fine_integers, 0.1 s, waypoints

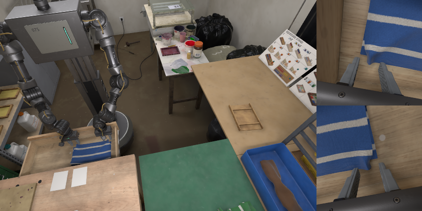R 436 -118 753, 6 0 -100, -8 -100 -1, 40. L 455 113 754, 6 -1 -100, -8 -100 0, 40. Base. Camera 1139 384 1864, -62 12 -77, 23 97 -4
43581,-11784,75280,-31350,1239,-999,4010,45508,11333,75373,31340,-1302,952,4018,0,0,0

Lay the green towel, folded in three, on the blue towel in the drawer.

43491,-12082,75567,-31392,1362,-1075,4000,45519,11633,75659,31326,-1341,1093,4007,-84,0,2
